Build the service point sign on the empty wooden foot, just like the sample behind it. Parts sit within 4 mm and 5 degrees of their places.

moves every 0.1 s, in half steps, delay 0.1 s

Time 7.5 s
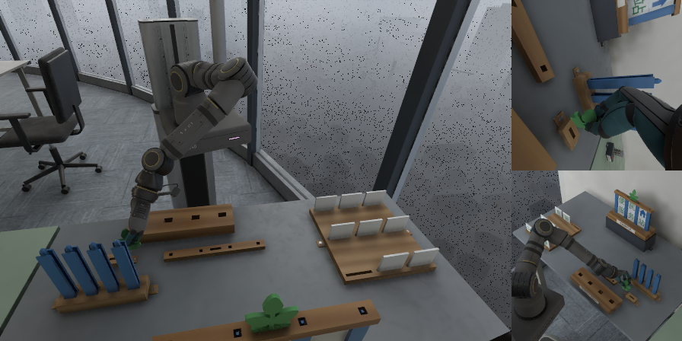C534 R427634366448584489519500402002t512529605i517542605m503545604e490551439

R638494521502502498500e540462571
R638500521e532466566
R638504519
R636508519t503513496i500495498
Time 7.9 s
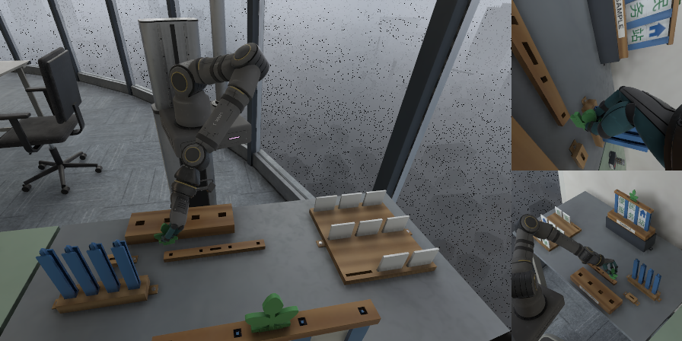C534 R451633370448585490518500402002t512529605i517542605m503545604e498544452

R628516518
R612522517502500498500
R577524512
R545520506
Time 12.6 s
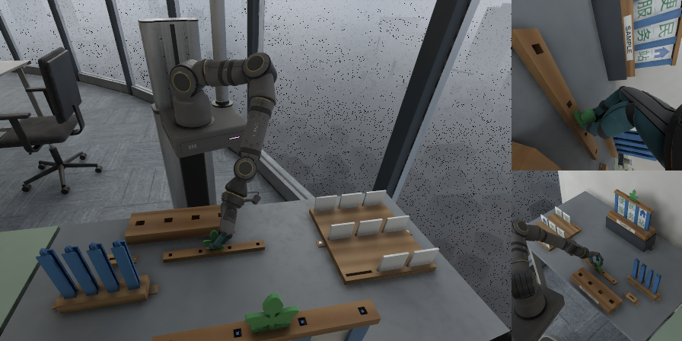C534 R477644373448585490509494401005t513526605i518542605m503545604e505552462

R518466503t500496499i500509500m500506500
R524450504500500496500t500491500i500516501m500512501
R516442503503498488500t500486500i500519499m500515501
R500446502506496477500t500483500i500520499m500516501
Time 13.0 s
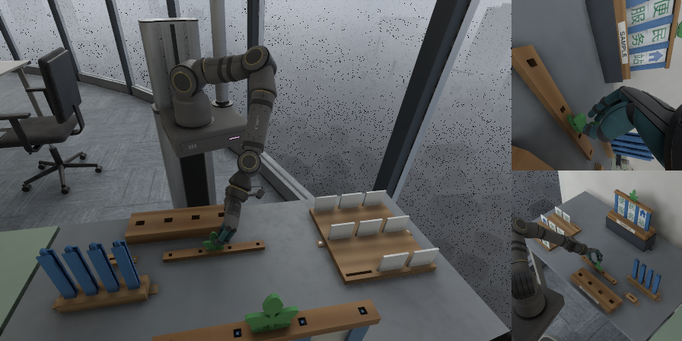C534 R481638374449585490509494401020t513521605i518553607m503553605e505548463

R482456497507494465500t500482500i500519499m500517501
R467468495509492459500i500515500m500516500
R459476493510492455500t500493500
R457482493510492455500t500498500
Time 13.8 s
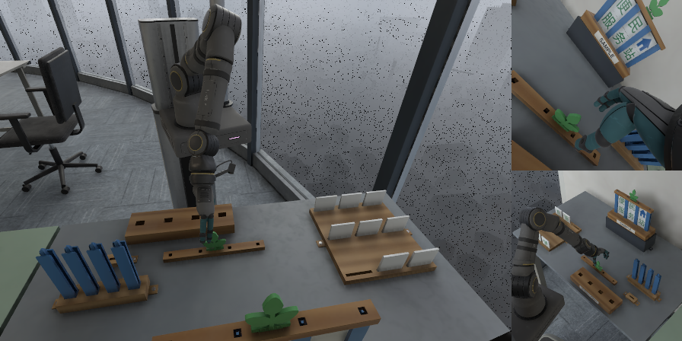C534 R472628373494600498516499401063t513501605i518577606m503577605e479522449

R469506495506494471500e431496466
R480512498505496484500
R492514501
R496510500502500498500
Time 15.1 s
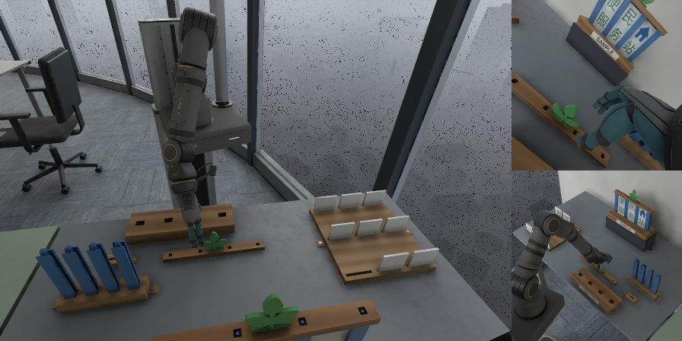C534 R468633372510599502519500402049t513508605i518570606m503569605e466522439

R504558500500502500500t500502500i500496500
R504558498t500502500
R502560500t500502499i499496499
R502552500t500501500i500499500
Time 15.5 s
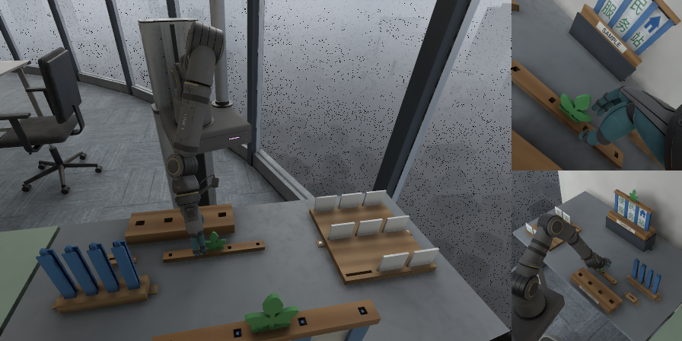C534 R469644372510599502518500402041t513512605i518566606m503566605e470530435

R500544500
R500528500i500501500
R500516500
hold
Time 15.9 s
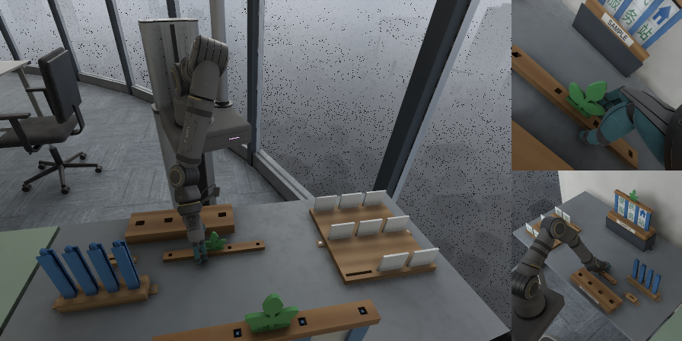C534 R469651372510599502518500402039t513513605i518565606m503565605e472536432

R500502500
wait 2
R500500500t500506500i500495500m500496501
R502500500
R502498502i500495500m500495500
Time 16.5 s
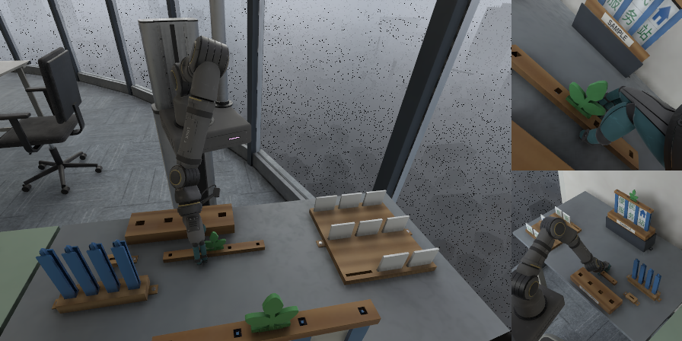C534 R469651372510600501518499402036t513515605i518563605m503564605e473537432

Rt500506500i500495500m500494500
Rt500505500i500495500m500494500
Rt500506500i500495500m500495500
Rt500503500i500494500m500495500
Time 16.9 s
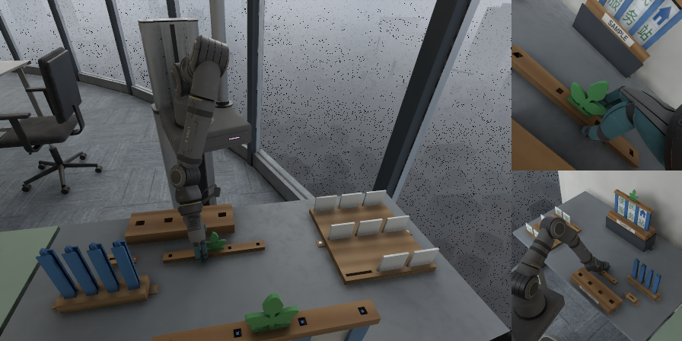C534 R469651372510599501518500402024t513521605i518558606m503558606e473537432

R500500500t500506498i500496499m501498499
Rt501515495i500492497m501496498
Rt502524491i499487495m501494497
Rt502524491i499486495m500493497
R500498498t502523492i499485495m500492497
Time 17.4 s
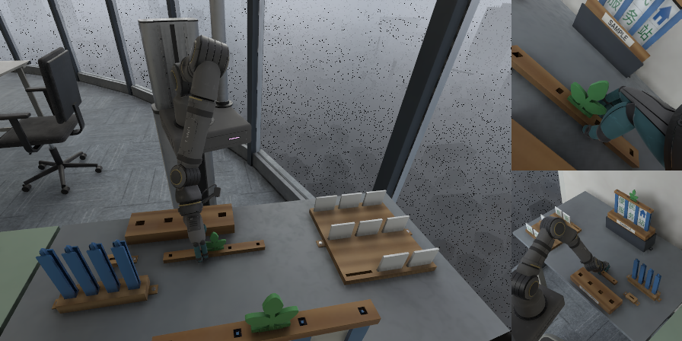C534 R469651372510599502518500402021t513523604i518556605m504557605e473537432

R500494498
R504488500
R518478504500500496500e507484511
R537472509501500494500
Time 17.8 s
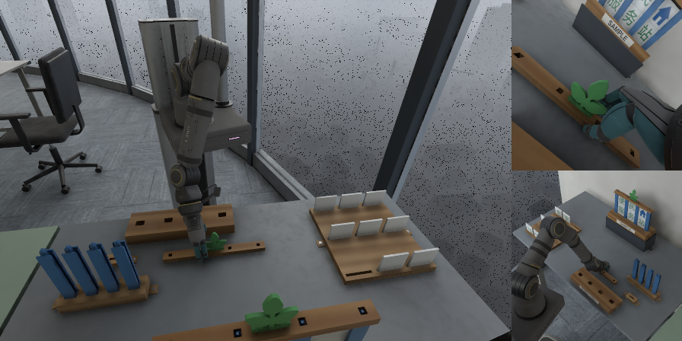C534 R469650372510599502518500402020t513523604i517556605m503557605e472536432

R561480515503500490500
R576494518503500490500
R563508515503500490500
R539514509
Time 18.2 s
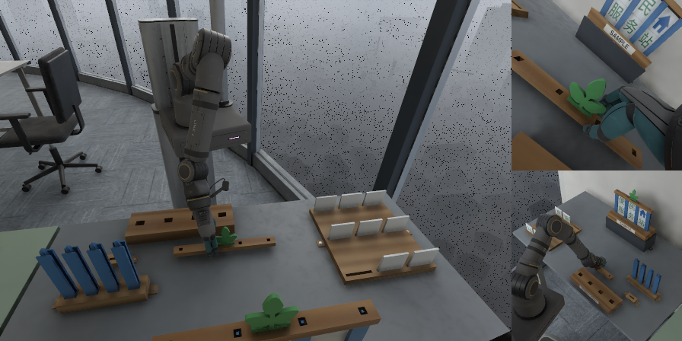C534 R478647374515599503518500402020t513523604i517556605m504556605e475533435

R514512503
R504508502
hold
R498500500
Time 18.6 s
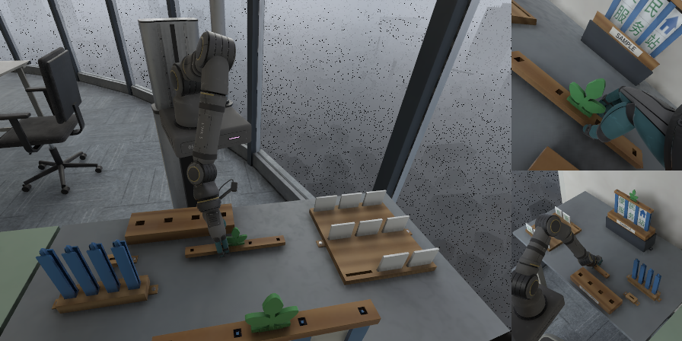C534 R484649375517598503518500402020t513523604i517556605m504556605e477535435

hold
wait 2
R498502500
hold
R496506500498500498500
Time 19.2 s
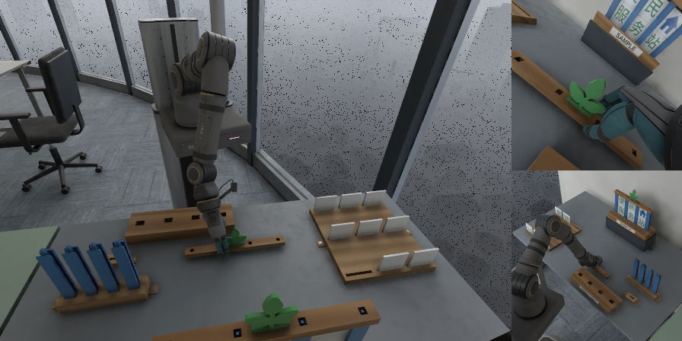C534 R483649375517598503518500402020t513523604i517556605m504556605e477535435

R496506500
R496506502
R498504502
R498502500
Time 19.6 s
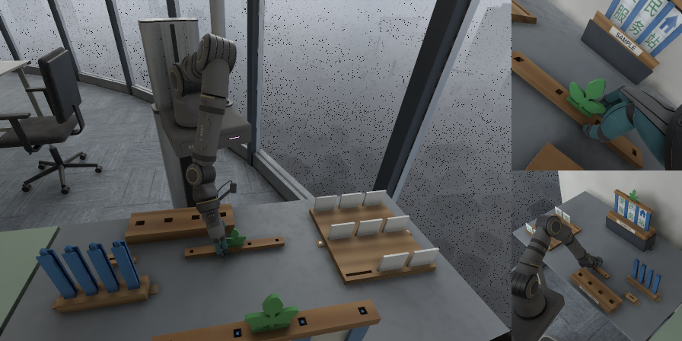C534 R483650375518598502518499402020t513523604i517556605m504556605e477536435

hold
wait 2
R498498500t502517495i500489497m500494499
R498496500t500506499i500496499m500498500
Rt500499500i500501500m500501500
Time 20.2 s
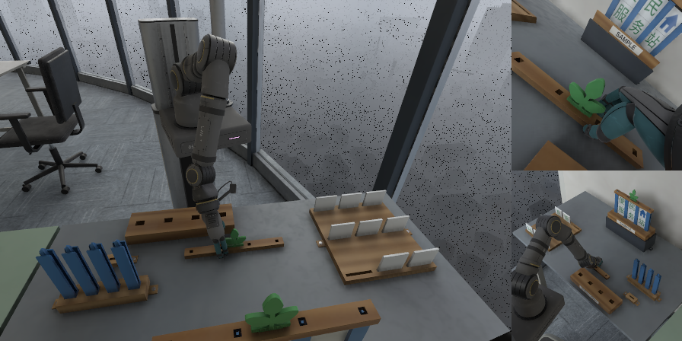C534 R483651376518598502518499402021t513523604i517556605m503557605e477536435

R500494500t500499500i500501500
R498488500t500499500i500502500m500502500
R494476497t500498500i500502500m500502500
R479456486499500508500t500494500i500506500m500506500
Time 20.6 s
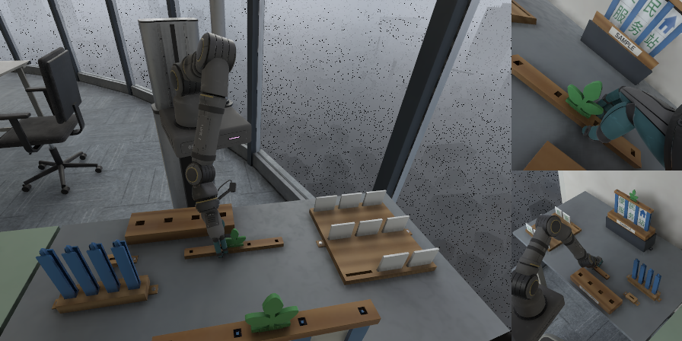C534 R482649376518598502518499402025t513521605i517558605m503558605e477535435

R464436473496500518500t500489500i500510500m500511500
R448430458495500531500m500508500
R438434449493500539500m500505500
R431444441494500545500
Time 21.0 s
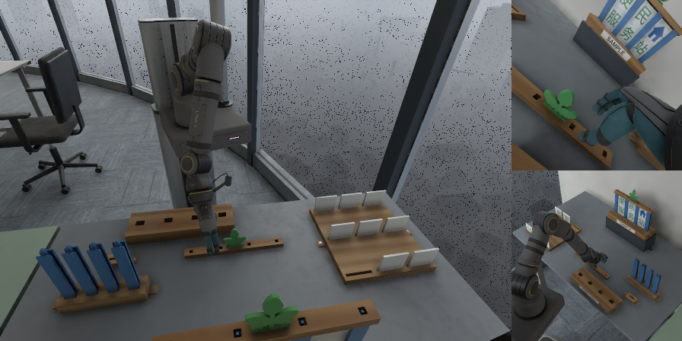C534 R476639371506600500518499402043t513511605i517567605m503568605e474528438

R429448440492500549500
R429454440492500549500
R429456438492500549500
R424462436492500549500
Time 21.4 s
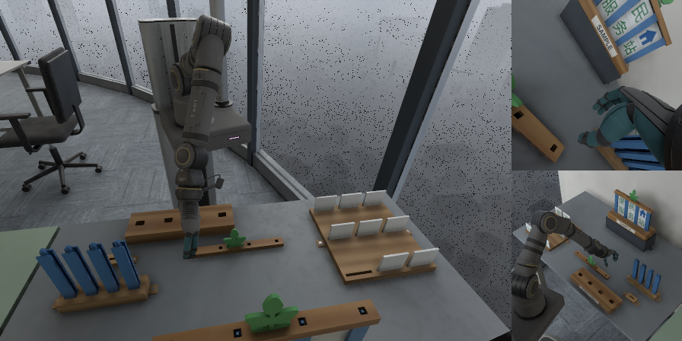C534 R463630360478597495518499402046t513510605i517568605m503568605e474526440

R422464436492500547500
R421474438492500545500
R421482442493500539500
R434496453494500529500
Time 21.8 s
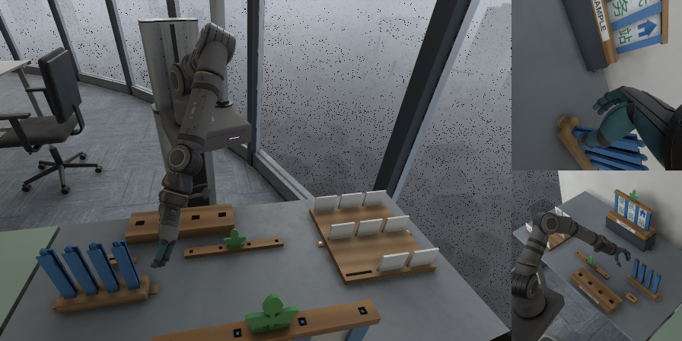C534 R448624349452588491518500402046t513510605i517568605m503568605e476531438

R451506468495500516500
R471510484499500508500
R485508493
R494504499
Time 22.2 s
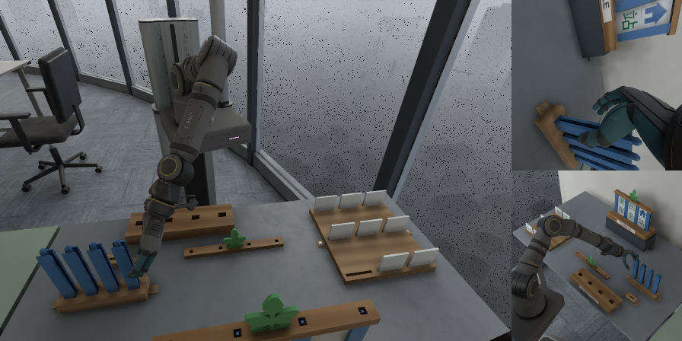C534 R440625343444582490518500402046t513510605i517568605m503568605e477537434

R498504500
hold
hold
hold
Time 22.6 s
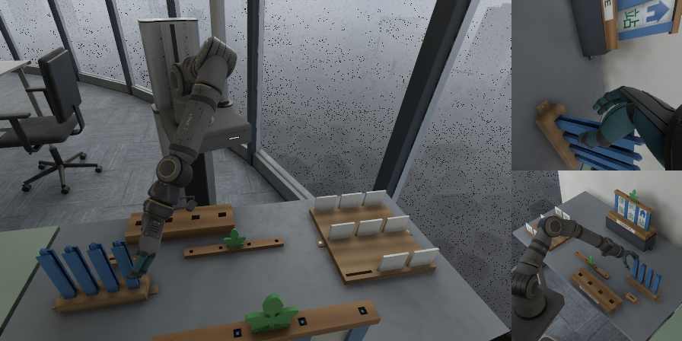C534 R440626343443582490518500402046t513510605i517568605m503568605e477538433

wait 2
R496506498t500507500i500495500m500495500
R490512497498500500500
R480526496498500502500i500495500m500495500
R476534496t500505500i500495500m500495500
R474536496t500505500i500495500m500495500
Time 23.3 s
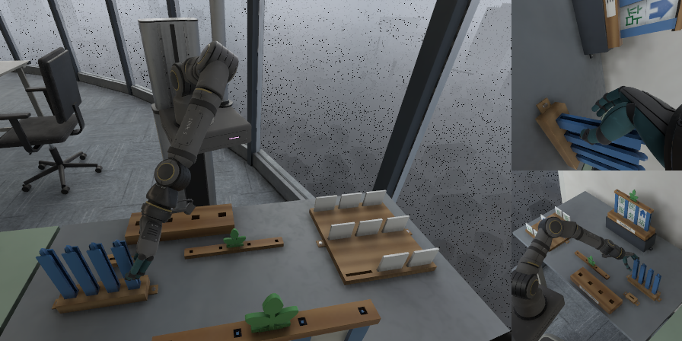C534 R437628343443581489518500402035t513516605i517563605m503563605e478541433

R478530498498498502500i500495500m500495500
R486518499t500505500i500495500m500495500
R494510499t500505500i500495500m500495500
R498502498500500500500t500505500i500495500m500495500
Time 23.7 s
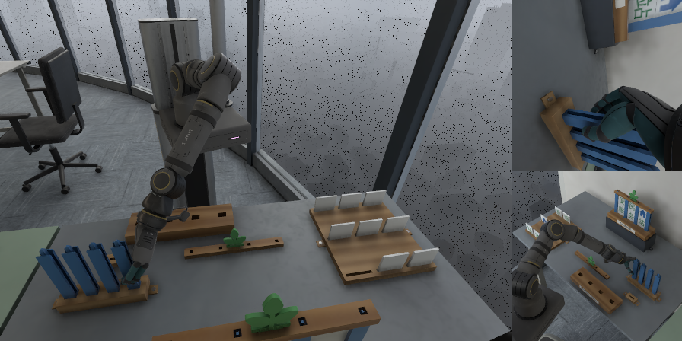C534 R434633343442581488519499402024t513521605i517557605m503557605e479547431

Rt500505500i500495500m500495500
Rt500506500i500495500m500495500
Rt500501500i500494500m500494500
R500498500t500504498i500498499m500499499
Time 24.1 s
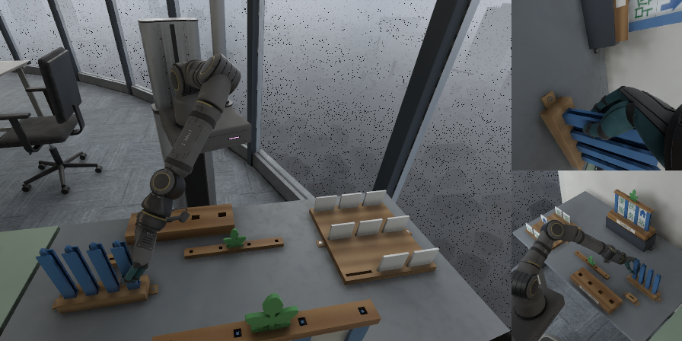C534 R434633342442581488519499402015t513525605i517553606m503553606e479548431

R500494500t500510497i500495498m500498498
R500478500t501516495i500494497m500498498
R498462502t501516495i500492497m500496498
R495446512
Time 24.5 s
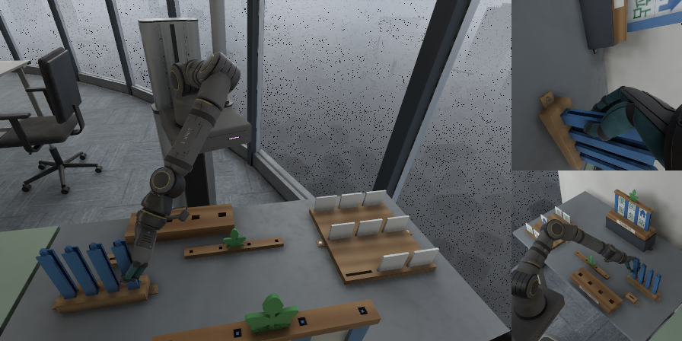C534 R434631342442581488519499402013t513526604i518552605m503552605e479547431

R490440529t501514496i499491497m500495498
R483444562e526450544
R472454595502502500500e549464558
R464470621e566482567
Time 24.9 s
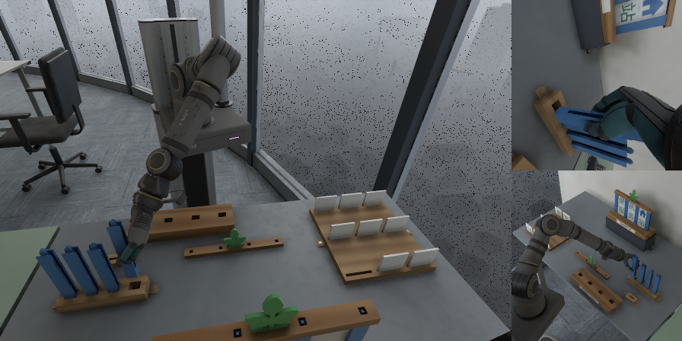C534 R432622349442581488519499402013t513526605i517552605m503552605e479538435

R461480632502502498500e564494565
R459490636e559504561
R459498636500502498500e551512554
R459510630e544522543
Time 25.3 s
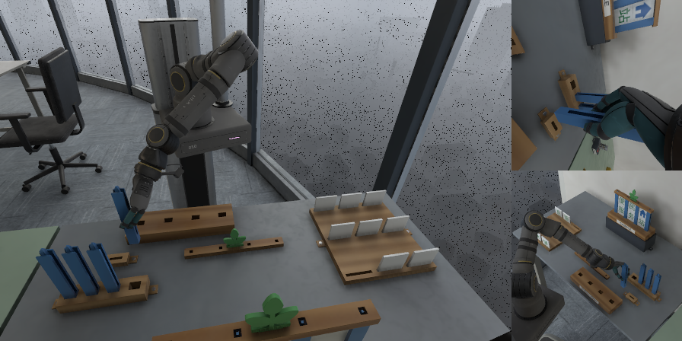C534 R426619371443582489519500402013t513526605i517552605m503552605e490536447

R463520615e537530529
R473522583502502500500e525532514
R484520549
R492516521
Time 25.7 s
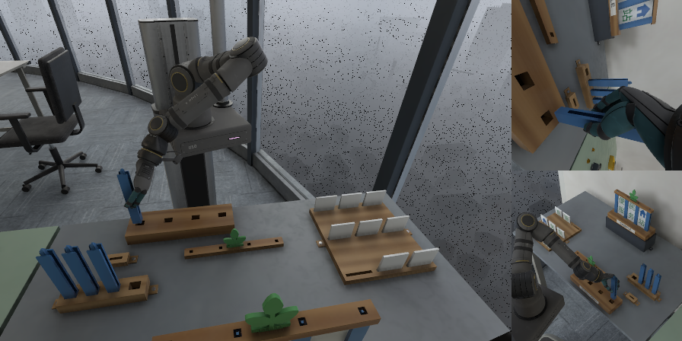C534 R420621390444582489518499402013t513526605i517552605m503552605e497540453

R497512506
R498508500
hold
hold
